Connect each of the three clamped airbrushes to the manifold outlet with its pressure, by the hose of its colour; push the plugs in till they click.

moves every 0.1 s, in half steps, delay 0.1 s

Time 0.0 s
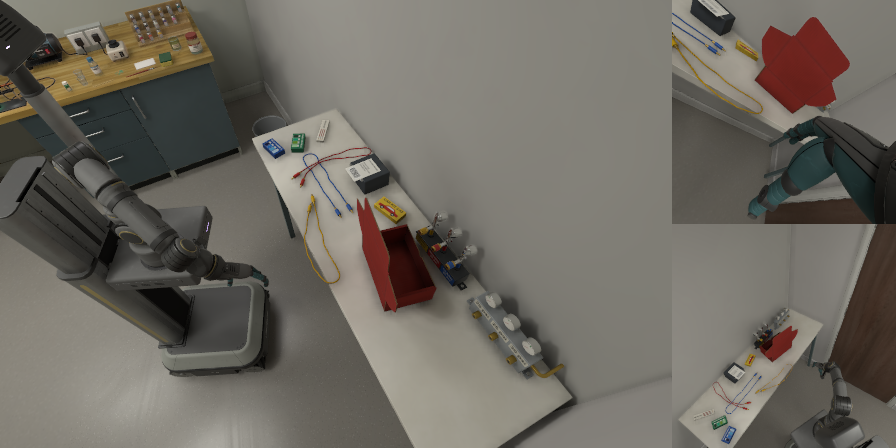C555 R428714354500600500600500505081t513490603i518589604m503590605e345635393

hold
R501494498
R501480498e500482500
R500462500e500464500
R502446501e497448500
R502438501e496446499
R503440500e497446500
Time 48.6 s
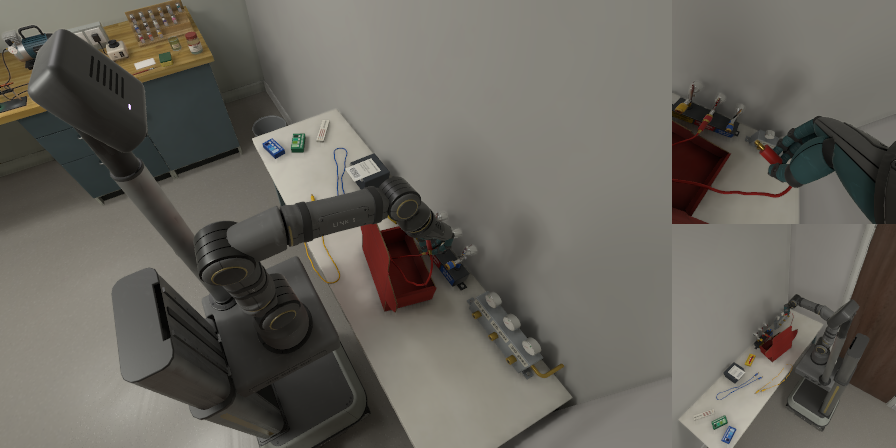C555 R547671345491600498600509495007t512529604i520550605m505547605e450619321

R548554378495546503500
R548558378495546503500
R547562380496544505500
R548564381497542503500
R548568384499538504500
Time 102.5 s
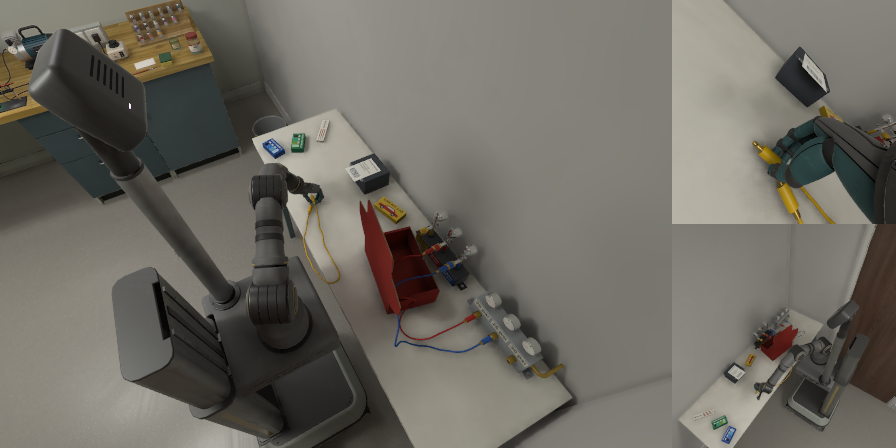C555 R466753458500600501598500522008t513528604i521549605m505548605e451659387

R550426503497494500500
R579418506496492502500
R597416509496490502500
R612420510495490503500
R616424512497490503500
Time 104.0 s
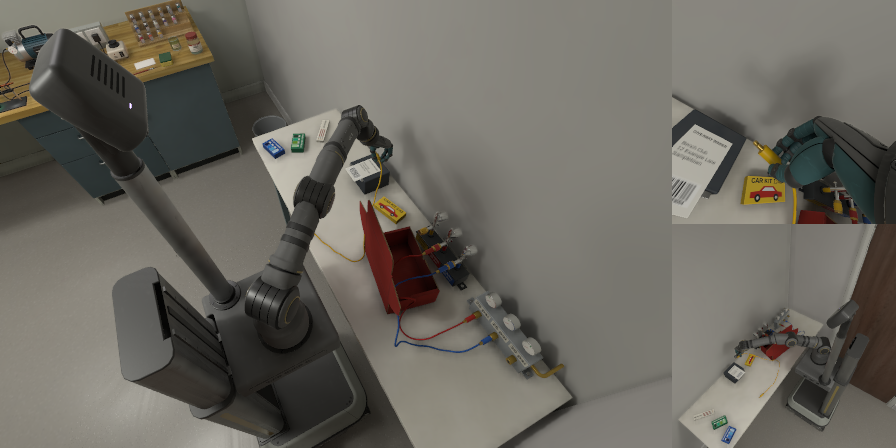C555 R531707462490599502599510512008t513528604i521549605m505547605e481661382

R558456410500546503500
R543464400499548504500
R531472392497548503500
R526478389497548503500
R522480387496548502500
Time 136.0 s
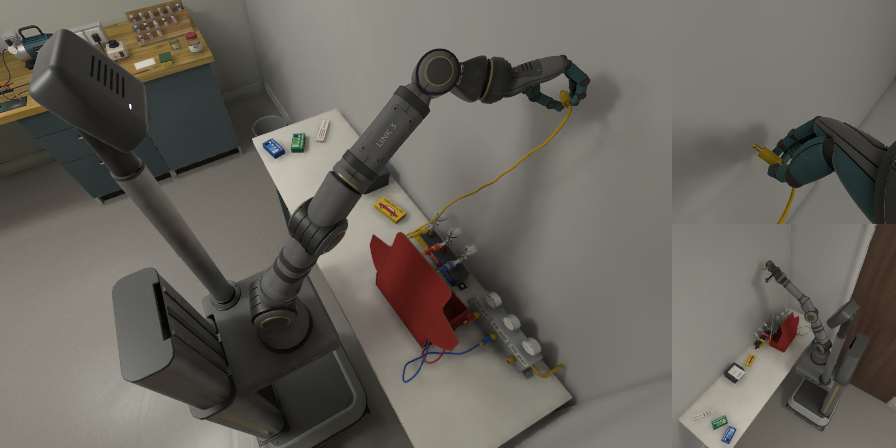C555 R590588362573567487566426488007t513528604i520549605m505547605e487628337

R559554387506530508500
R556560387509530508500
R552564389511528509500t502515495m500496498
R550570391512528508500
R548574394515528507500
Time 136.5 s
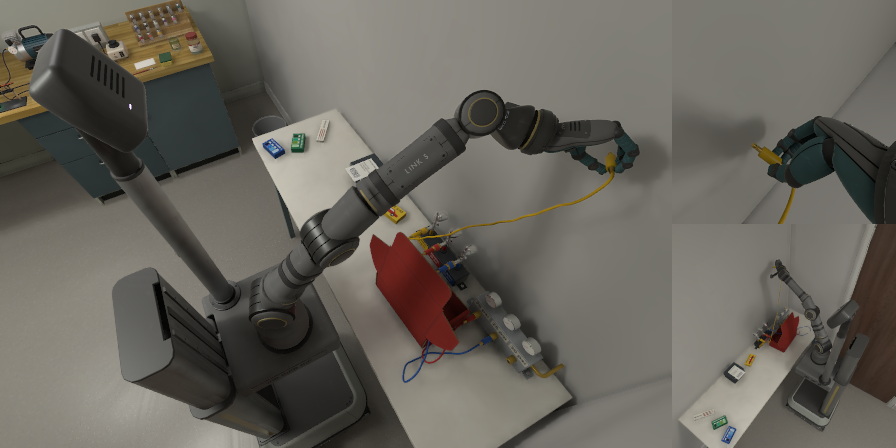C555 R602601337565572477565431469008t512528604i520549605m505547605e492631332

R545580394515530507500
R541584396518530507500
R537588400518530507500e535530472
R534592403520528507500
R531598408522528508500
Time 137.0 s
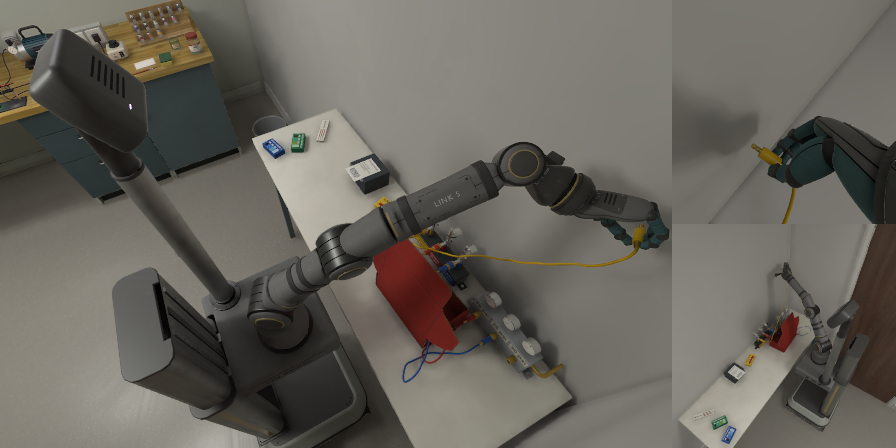C555 R610619315556578473559439447008t512528604i520549605m506548605e499636326

R527604413522530508500
R520610420525530508500
R515618429526530509500
R507624443529528512500
R499628455531528513500
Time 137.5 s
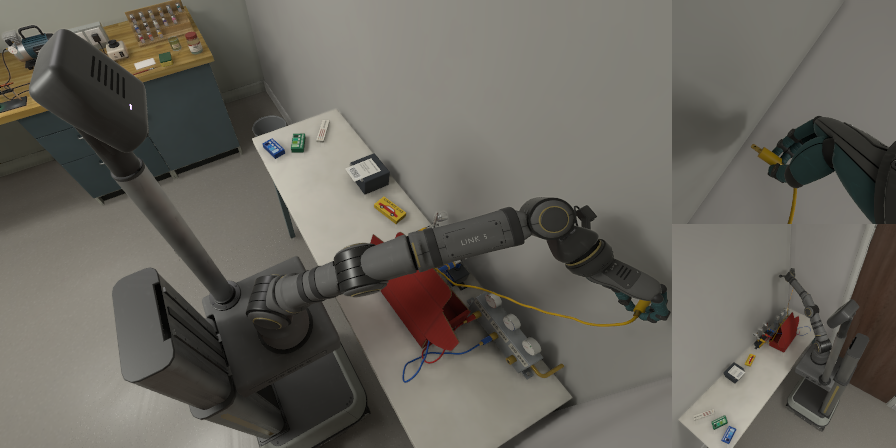C555 R615643297546586477549454426008t512528604i520549605m506548605e506644322

R489630473531524516500
R482634487531522519500
R476632501529520522500
R472632508525520526500
R475634505520520532500
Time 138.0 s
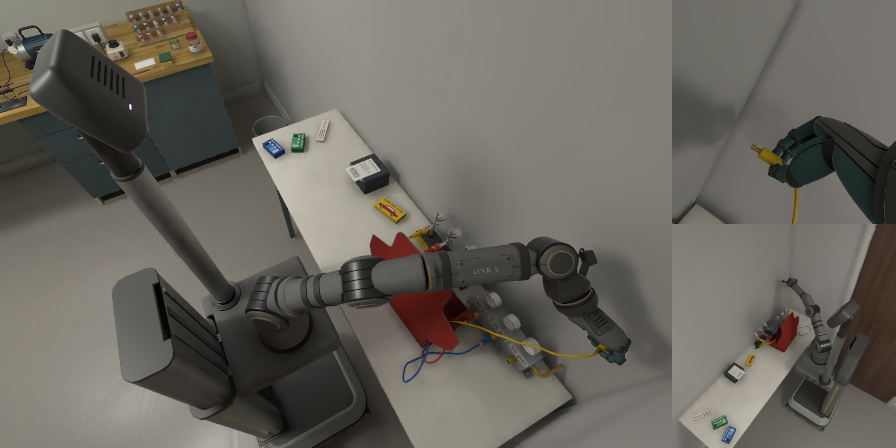C555 R612672293531595491539479410008t512528604i520549605m506548605e507646318

R479636500514520536500
R480634493513516537500
R475634489516510534500e531566485
R467632490522504529500
R458630494527500523500
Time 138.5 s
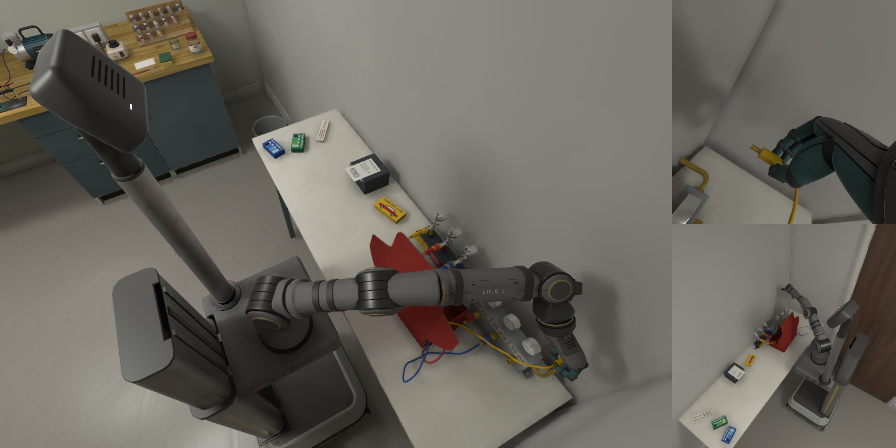C555 R606701293506600501531499405008t512528604i520549605m506548605e514659316

R451628503534498518500
R448626509537496515500
R449626514539496512500
R453624518538496511500e490518447
R463612522532496509500
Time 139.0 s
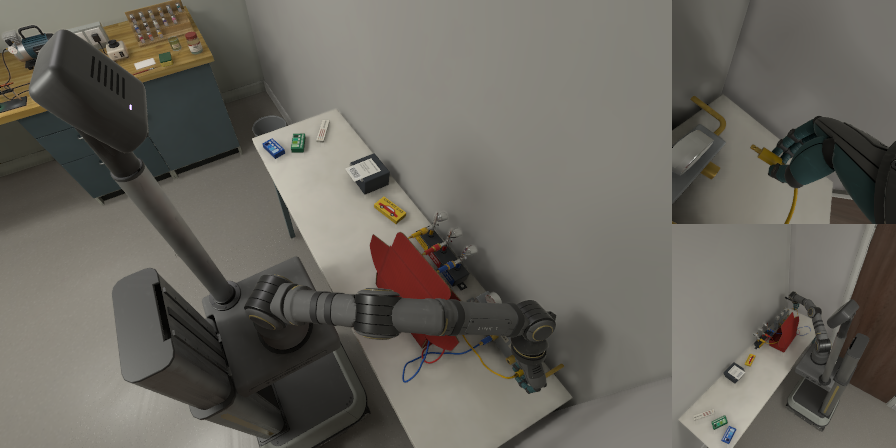C555 R595729295493596525531526409008t512528604i520549605m506548605e511659306

R476594522526496506500
R490572521517498504500
R501550517
R505528512504500501500
hold
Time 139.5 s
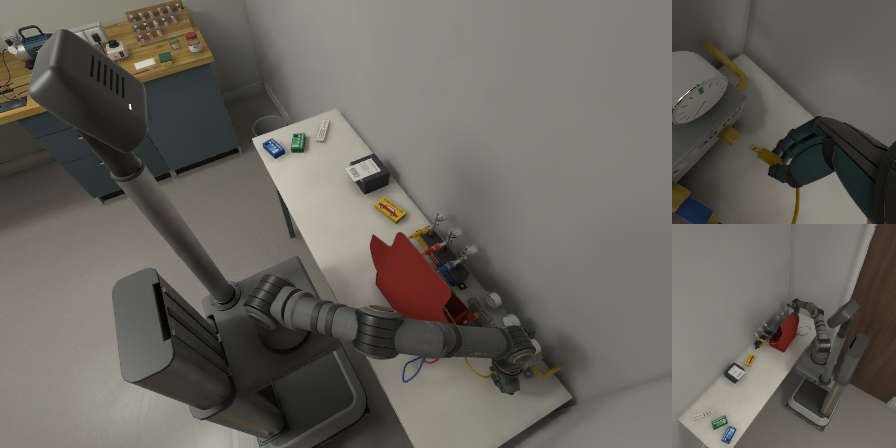C555 R592746300488591540531541414008t512528604i520549605m506548605e513666303

hold
hold
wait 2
R500500503501502496500
R503500505504506493500t504515495m499495498
R506502508506508490500
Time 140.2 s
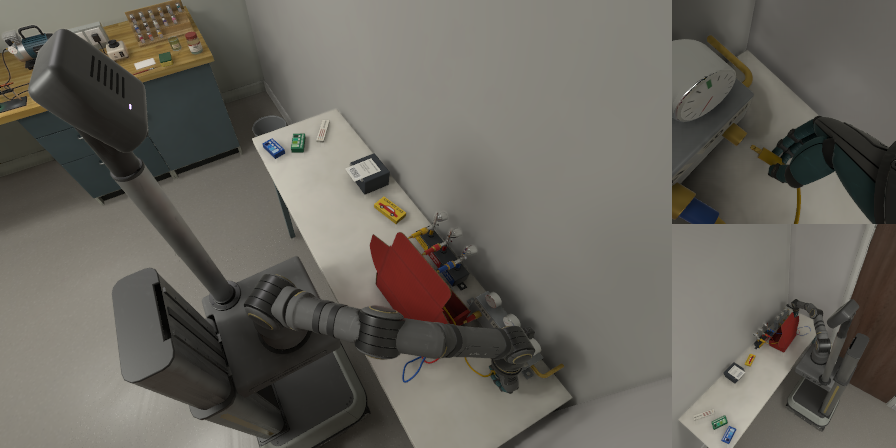C555 R592747300490591540531542415008t512528604i520549605m506548605e512666302

R508502509508510488500
R512502510505508491500
R515500510
R515500510
R515498510
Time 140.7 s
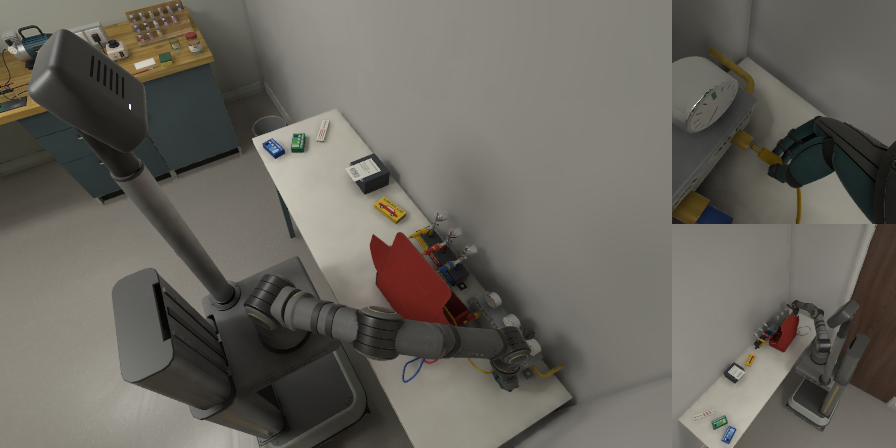C555 R595747302497590544529543414008t512528604i520549605m505548605e513666302

R514498509
R514498512
R511498512
hold
hold
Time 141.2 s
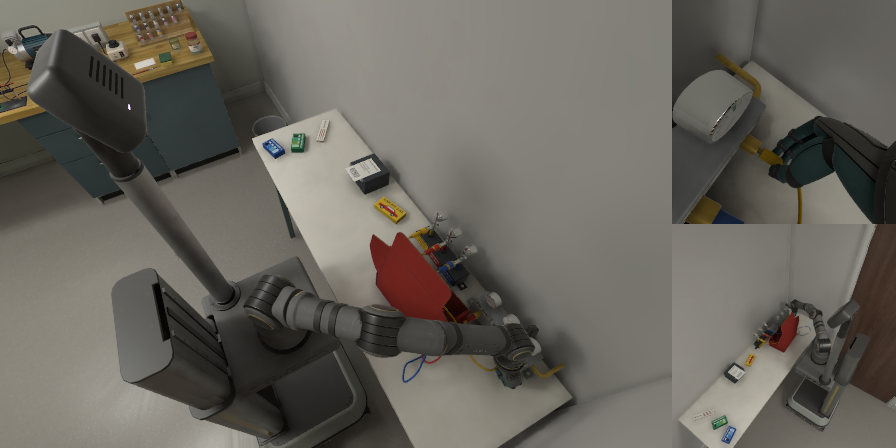C555 R596747303497590544529543414008t511528604i520549605m505548605e514668304

R511498509t505518493i498488495m500493496
R515498513t506522491i498486494m500491495
R519498518
R522496521
Rt505522490i497488495m500489494
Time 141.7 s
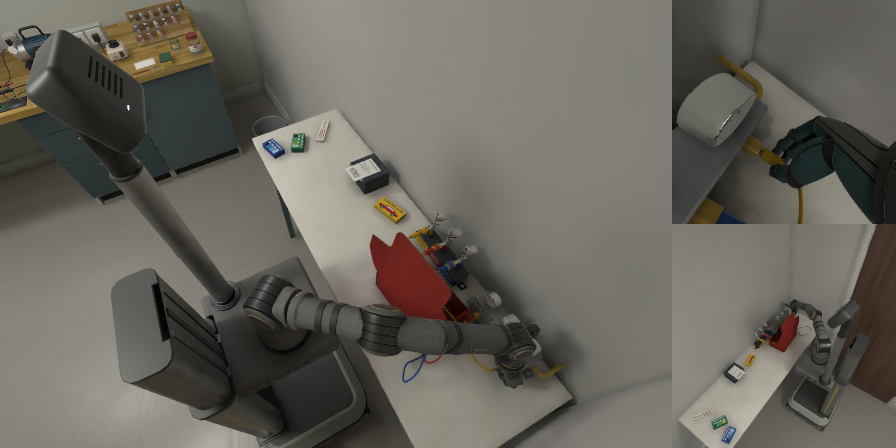C555 R597747304497590543528542414007t510529604i521549605m505548605e515669305

R516498519
hold
hold
R513496516501498496500
hold
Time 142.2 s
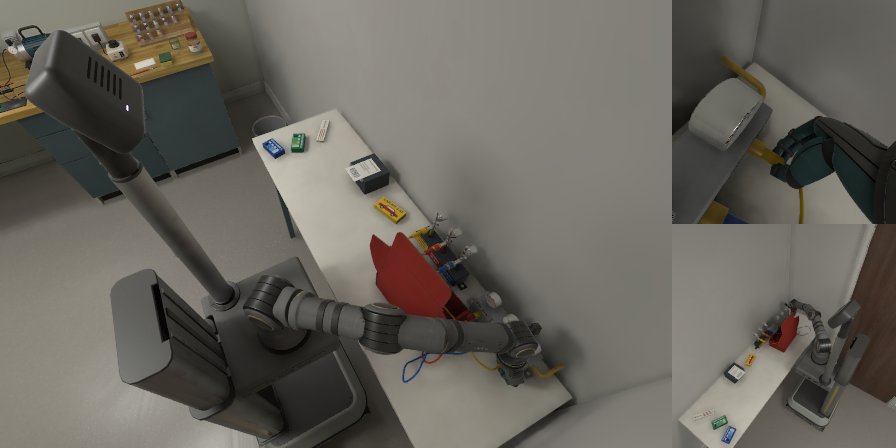C555 R598747304497590543528542414007t510530603i520550605m506549605e515670306

hold
hold
R507498511t505519493i498488496m499489495
R502498507t505518493i498489496m499490495
R497498500t504517494
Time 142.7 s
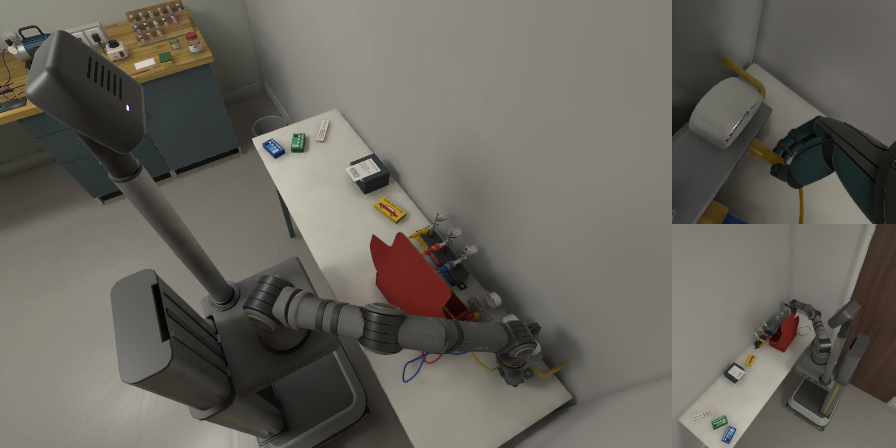C555 R598747304498590543529542414007t511530603i520550606m506549605e515669305

R493500496t504516494m499491496
R493500496t503515494i499490496
hold
Rm499492496
Rt501515495i498490497
hold
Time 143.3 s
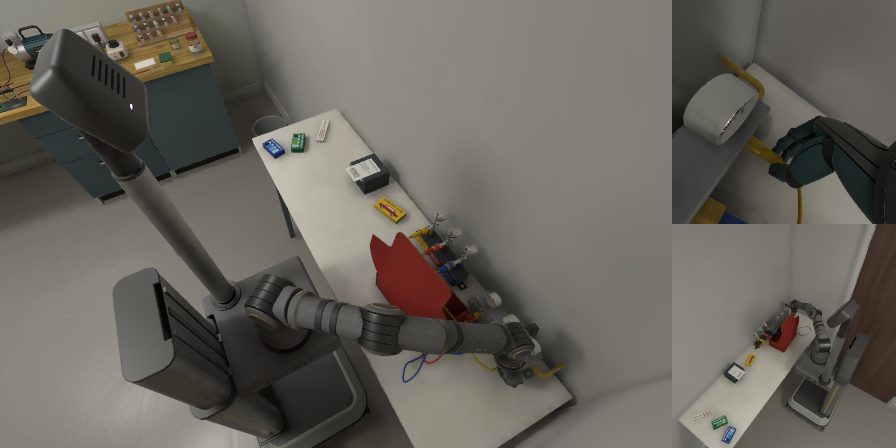C555 R597747304498590544530542414007t512529604i521550606m506548605e514667304

hold
R497500500t500508497i498495498m500496498
R498500499t500500499i500500499m501500500
Rt500499500i500501500m500501500
Rt500499500i500502500m499502500
R500498500t500499500i500502500m499502500
Rt500498500i500503500m500503500
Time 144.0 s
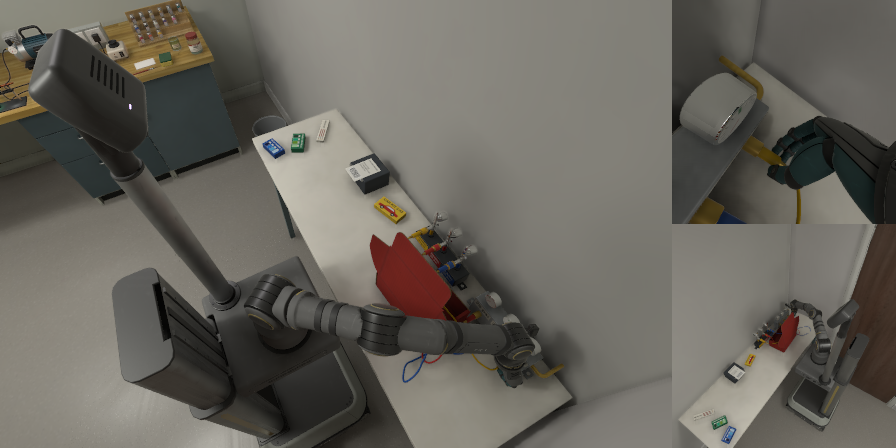C555 R597747304498590544529542414012t512527604i521552606m506551605e514667304

Rt500493500i500507500m500508500
Ri499506500
R499500502t500496500
Ri499501500
R500494497
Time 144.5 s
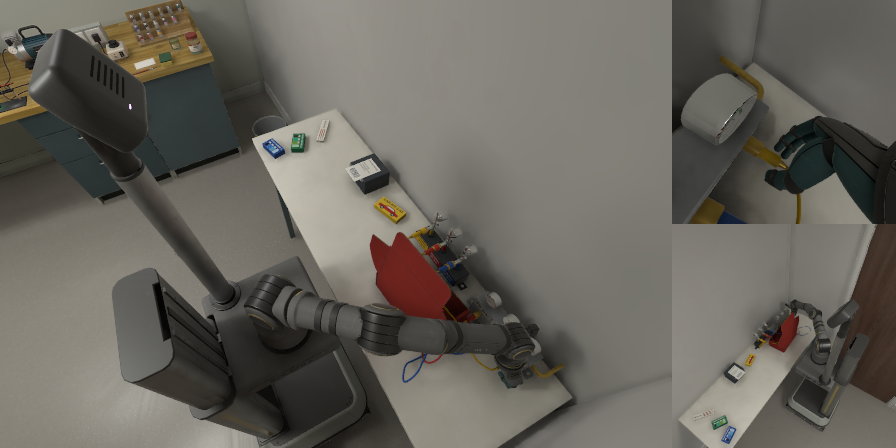C555 R597747304498590544529542414025t512521604i520558606m506558605e514667304

R498482490
R496462483500498500500
R488436480499494502500e481466482
R484414491495488503500
R479406522490476505500
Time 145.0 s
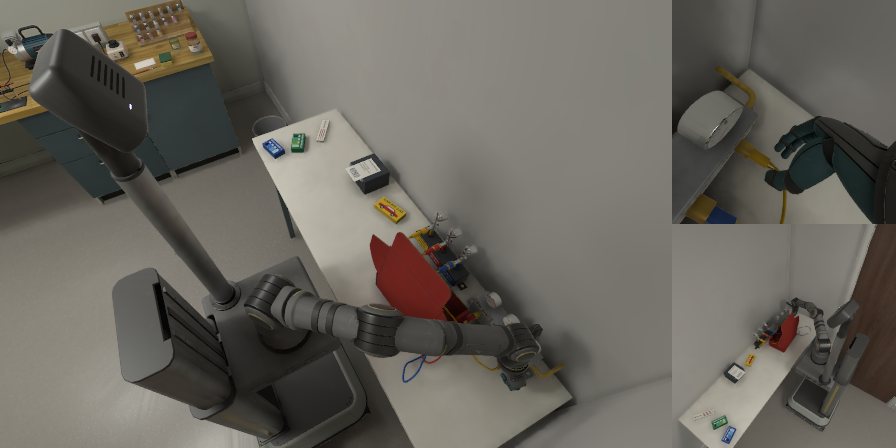C555 R596738301496590543532542415025t512520604i520558606m506558605e511662302

R479410556488466505500
R478422581485458506500
R479432593483456504500
R479438600482456506500
R477442601483456504500e487462537
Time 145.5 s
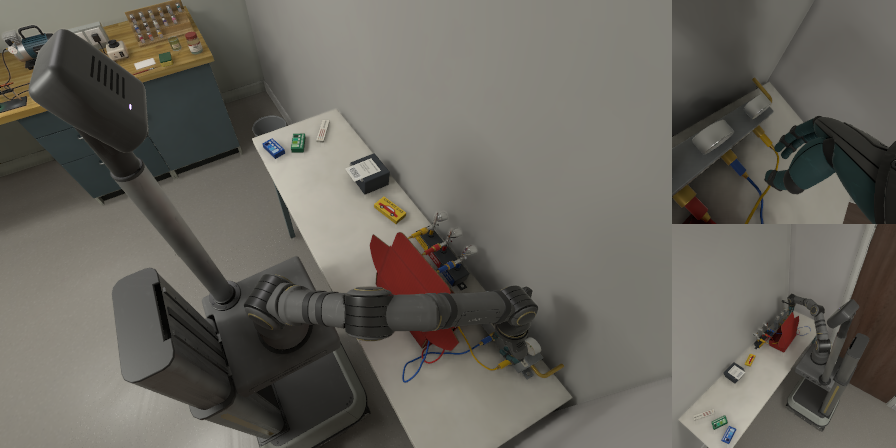C555 R591722316483594529554534423025t512520604i520558606m506558605e507649308

R476444603482456503500e487466537
R474448601483456501500
R470448603483456501500
R465450604484458500500
R456452602483456499500
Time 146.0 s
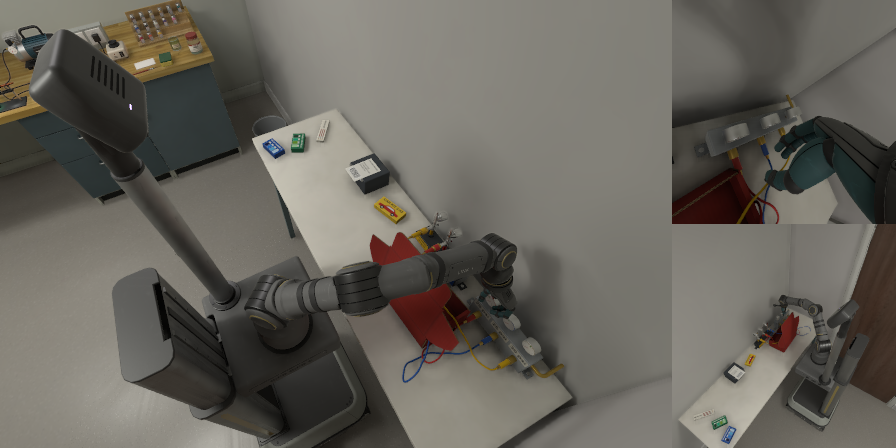C555 R585710338475596510576526440025t512520604i520558606m506558605e504642317

R445456603486456498500
R430460601487456500500e461458525
R420464598487456500500e456458521
R416466599487456500500e458462522
R418466601487454500500
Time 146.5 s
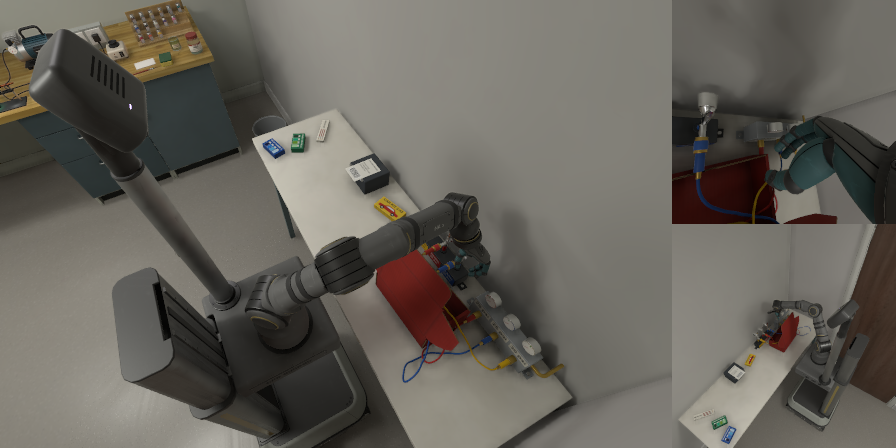C555 R570702359476597491592519466025t512520604i520558606m506558605e495633323

R419466602489454501500
R416470599488454498500
R409474596490456497500
R404480589490456497500e456476521
R399486577491454498500e454476514
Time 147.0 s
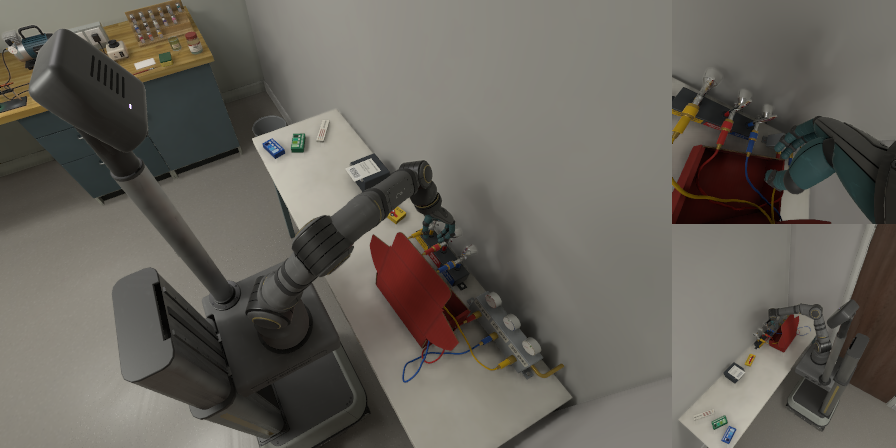C555 R551696380484596476599516497025t512520604i520558606m506558605e486626329

R399492561490454499500
R399496545492454501500
R403500531493454502500
R409504518492454504500
R415510507490456505500
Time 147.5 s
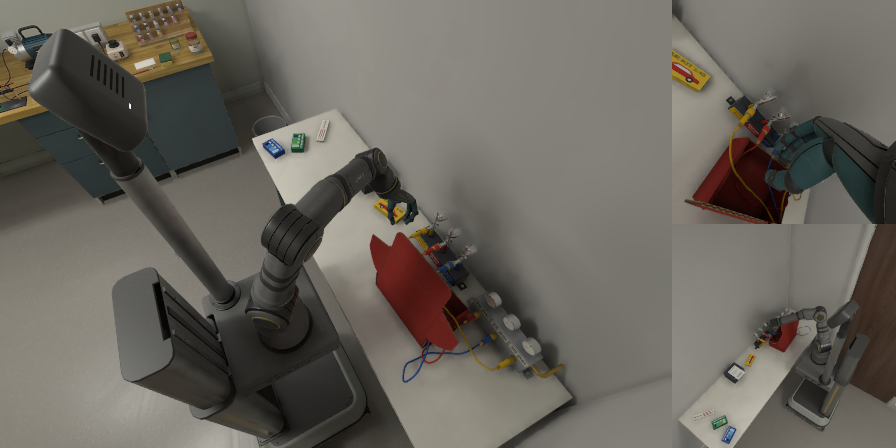C555 R530695389495594466594516530025t512520604i520558606m506558605e471621331

R428520499490462505500
R443526493493468505500
R463530487497478503500
R482526487499488502500
R493518489
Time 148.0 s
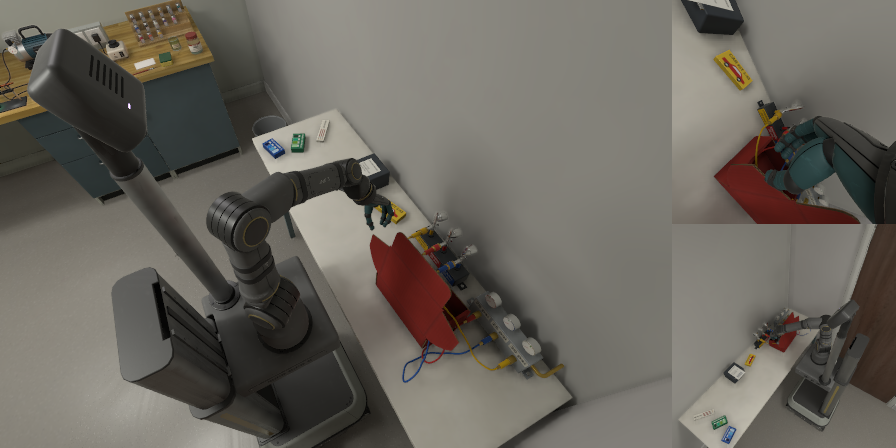C555 R519700388501592461585520549025t512520604i520558606m506558605e451619337

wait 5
R503498500
hold
hold
hold
R504514493t501504501i500495500m500495500
R503528487i500494500
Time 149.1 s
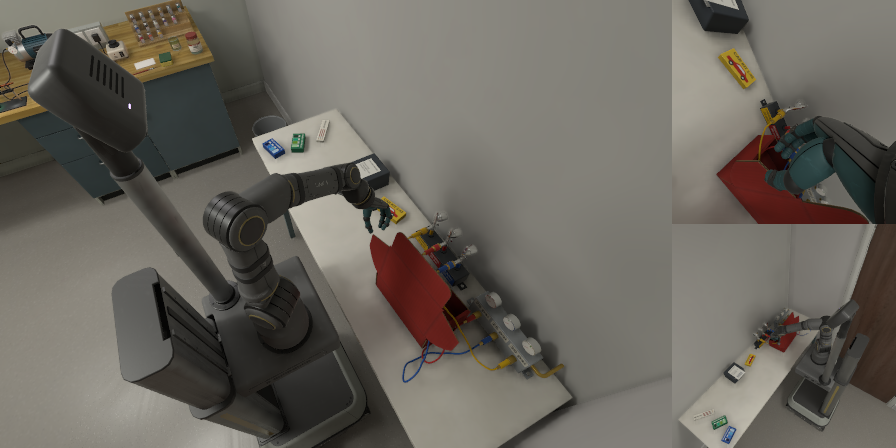C555 R518701387501592461585520549025t512521604i520558606m506558605e451619337

R503540481t500505500m500495500
R501542480t500504499i500497499m500498499
R501538483t501508498i499496499m500496499
R502532486t500504500i500495500m500495500
R503522490
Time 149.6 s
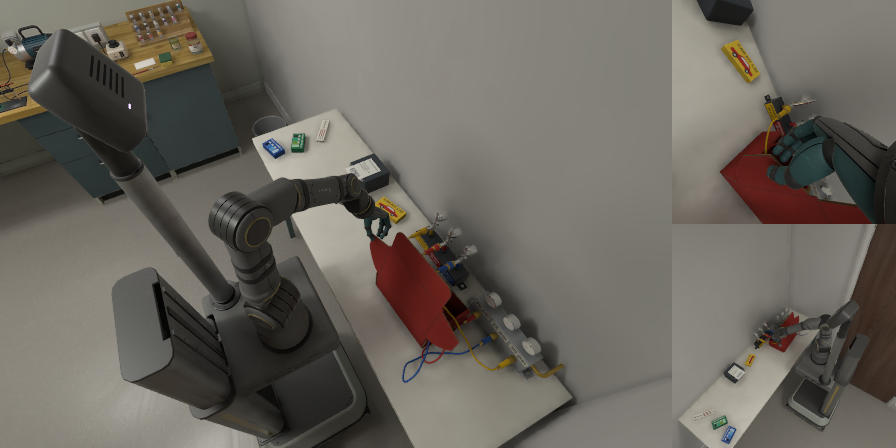C555 R518709384501592461585521549010t513529604i520551605m506551605e455619336

Rt499501501i500496500m500496500
Rt500503500i500495500m500495500
Rt500505500i500495500m500495500
Rt500505500i500495500m500495500
Rt500502499i500499499m500499499
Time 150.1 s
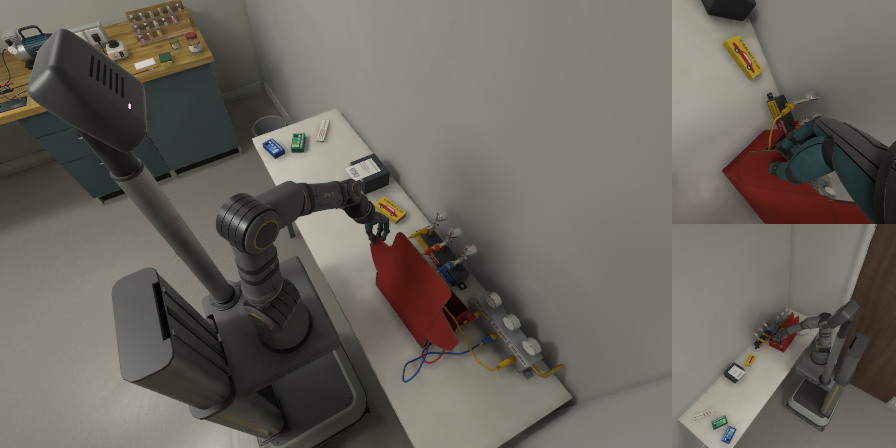C555 R519711383501592461585520549001t513531605i520545606m506545605e457619335

Rt501506497i499497498m499498498
Rt501508497i499496498m499498498
Rt501509497i499498498
R500500500t501511497i499497499m500497499
R495500509e529500485
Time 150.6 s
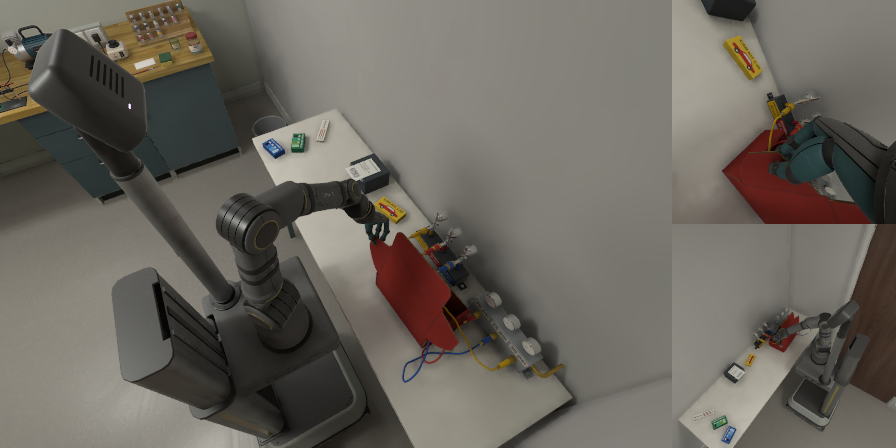C555 R519711383501592461585520549000t513531604i519542606m505543604e457619335

R492500522500502500500t501510497e560504475
R490498533500506500500e582508475
R489500541500508500500e581514487
R488500542500508500500e571516500
R488502542500508500500
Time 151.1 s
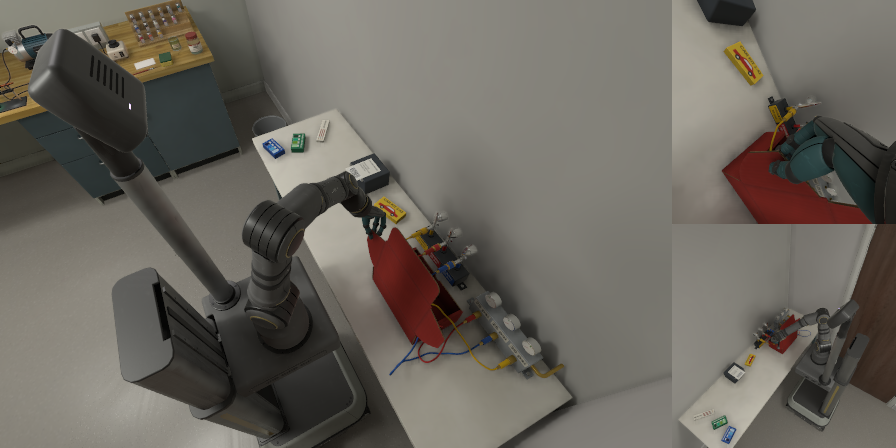C555 R516711390499592461586521546000t513531605i520543606m505543605e471621331

R488500542500506500500
R486500541500506500500
R486500538500506500500
R489500532500506500500
R493500523
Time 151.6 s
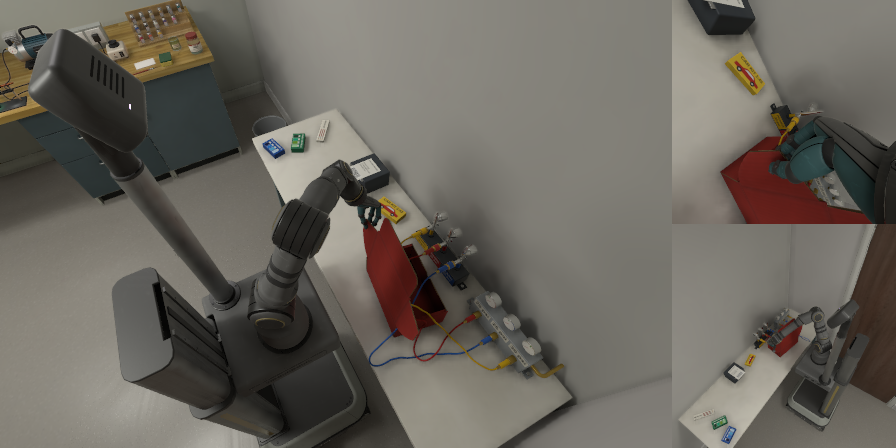C555 R513711399497592461589520542000t513531605i520543606m505543604e480624336

hold
Rt500510497i499496498m500499500
hold
hold
hold
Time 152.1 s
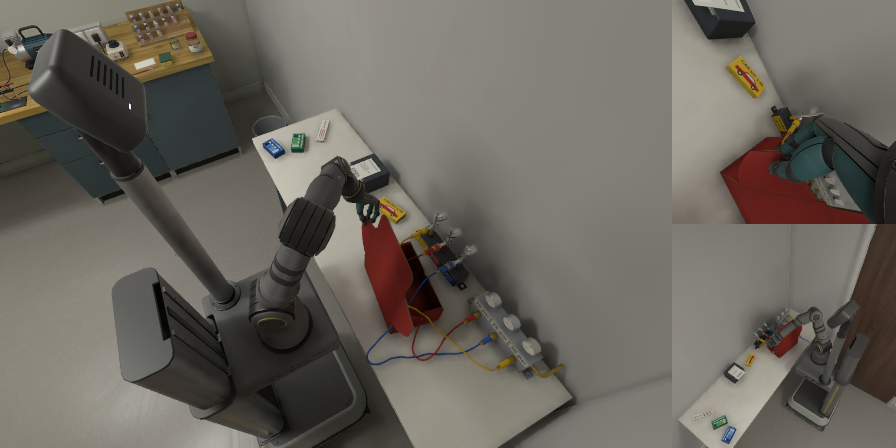C555 R513711400497592461589520541000t513531605i519543606m505543605e481625337

hold
R499500510500502500500
R498500521500506500500
R494500535500510500500
R493500539500512500500
R492500543500512500500
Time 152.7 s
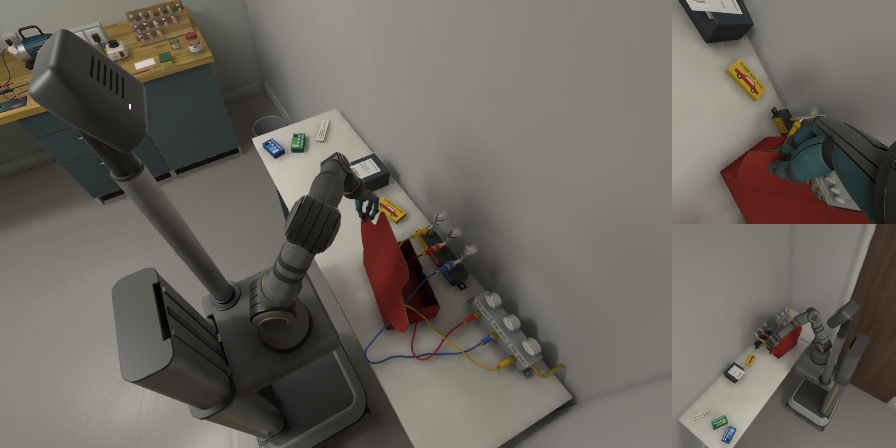C555 R512711405495592461591520536000t512531605i519543606m505543605e485627341

R492500543500512500500
R492500543500512500500
R492500543502512501500
R493500539502510501500
R496500533500510500500
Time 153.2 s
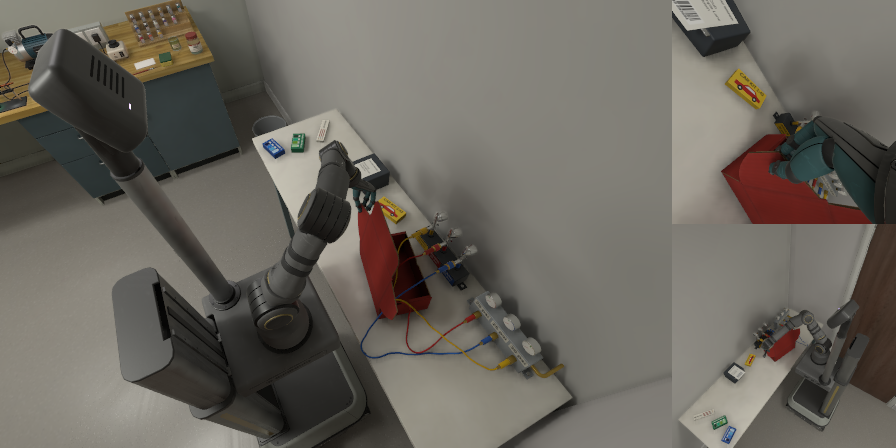C555 R510711414491592462594521528000t512531605i519542606m505543605e489633349

R498500521
hold
hold
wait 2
Rt501506499i500498500m500499500
Rt500501500i500500501m500499500
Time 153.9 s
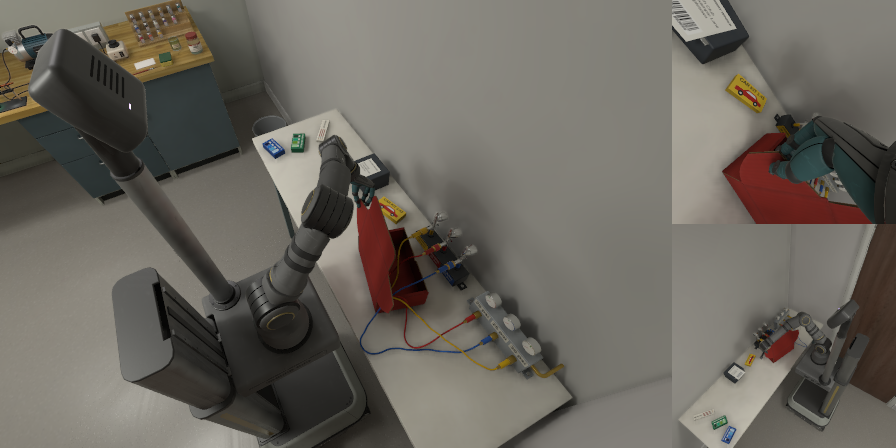C555 R509711417490592461595521525000t512531605i519542606m505543605e489634352

Rt500499500i500501500m500501500
Rt500498499i500501500m500502499
Rt500498500i500502501m500503500
Rt500498500i501507502m500504500
Rt501493500i500513500m500508501
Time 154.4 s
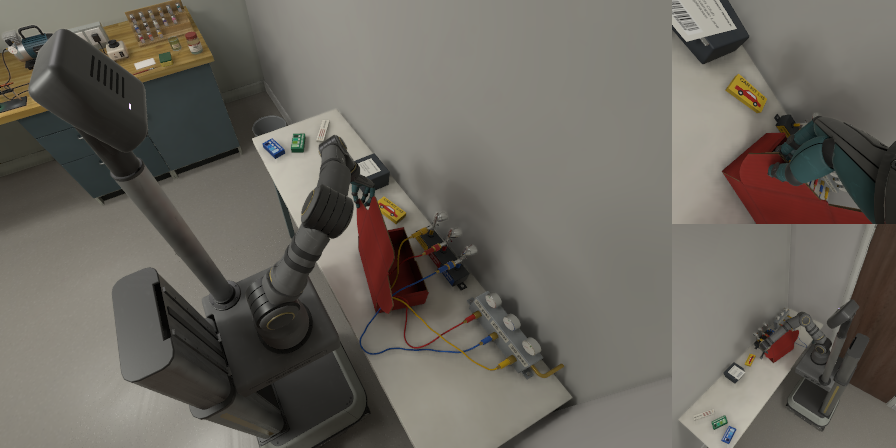C555 R509711417490592461595521525004t512528605i519544606m505545605e489634352

Rt501489499i500514500m500513500
Ri500513498m500513500
Rt500495500
Ri500504499m500504500
hold
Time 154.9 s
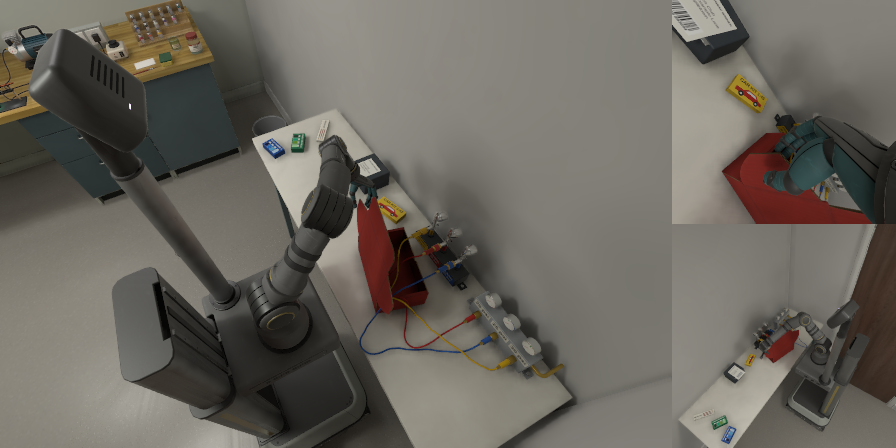C555 R509711417490592461595521525030t513518605i520560605m506560605e489634352

hold
hold
R502486504
R502470510e503502500
R500448521503500500500
R495430530506498500500t500498499i500502500m500502500
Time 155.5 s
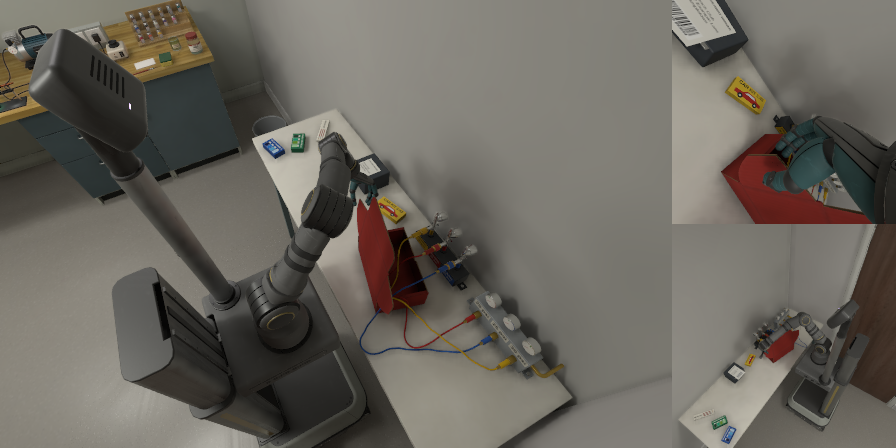C555 R509707419490592462595520525031t513518605i520561605m506561605e489635352

R475418542511496499500t500493499i500507500m500508500
R454414548515492497500t500491500i500509500m500509500
R442420547517490499500m500507500
R440430543517490499500
R453446534514494499500
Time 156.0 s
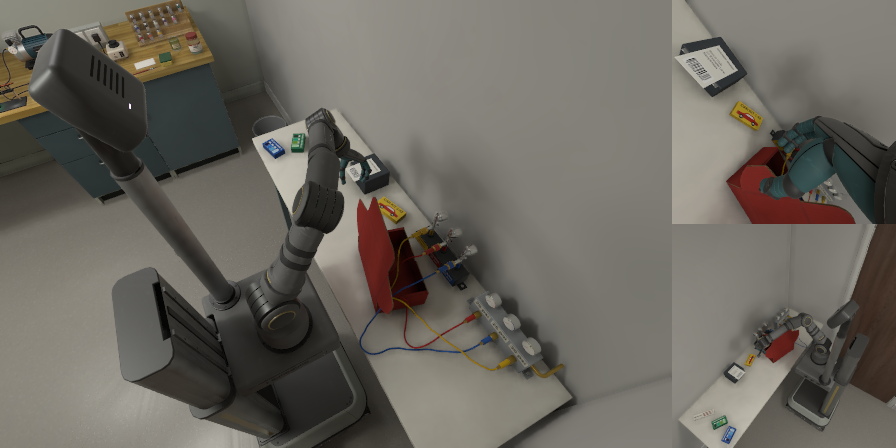C555 R501690429493595471593516532048t512509605i520570605m506570605e484632353

R468462523511496499500
R483478511
hold
hold
hold
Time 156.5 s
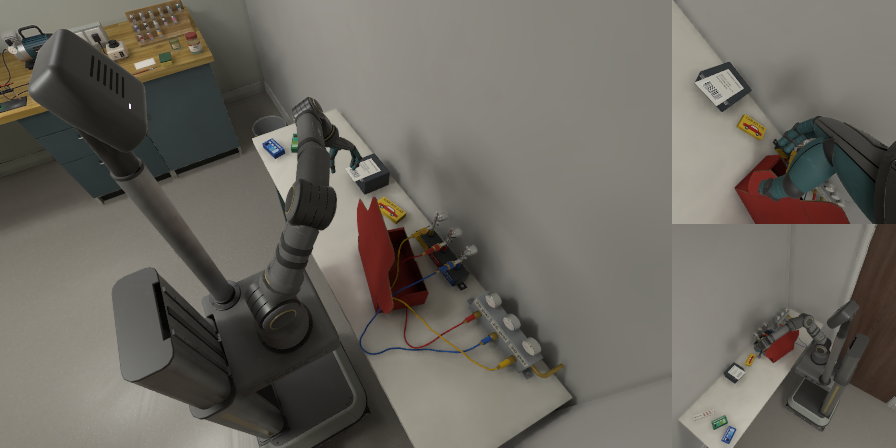C555 R496685432494597475593514535049t512508605i520570605m506570605e481631354

hold
hold
hold
hold
hold
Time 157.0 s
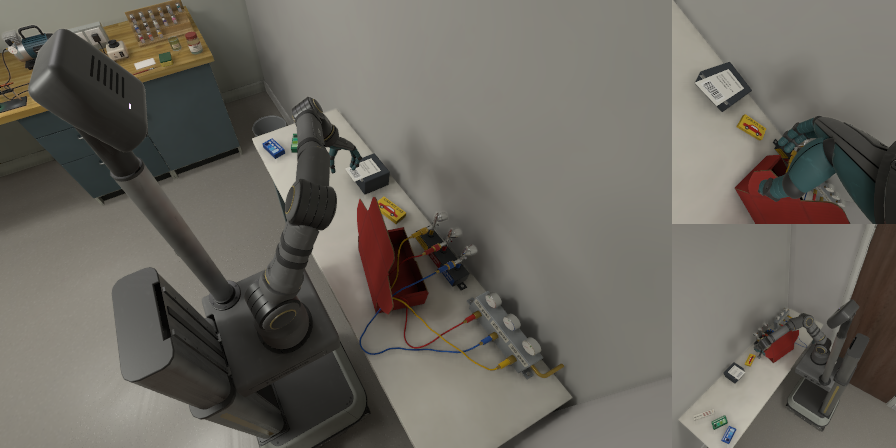C555 R496685432494597475593514535049t512508605i520570605m506570605e481631354

hold
hold
hold
hold
hold
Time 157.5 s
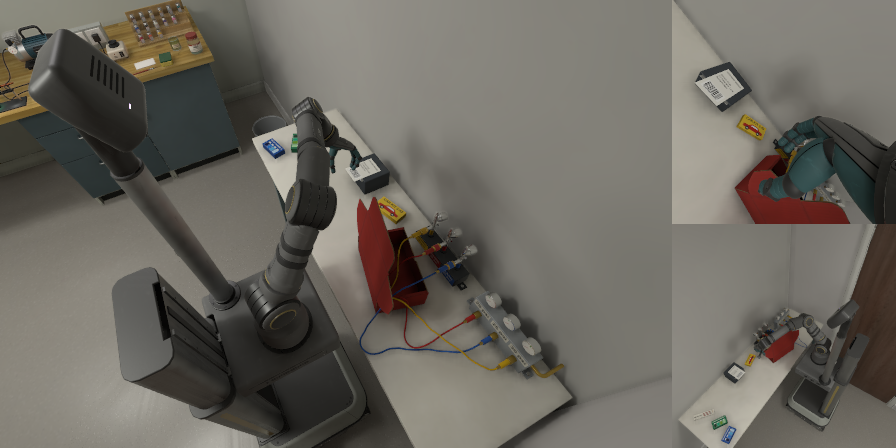C555 R496685432494597475593514535049t512508605i520570605m506570605e481631354

done
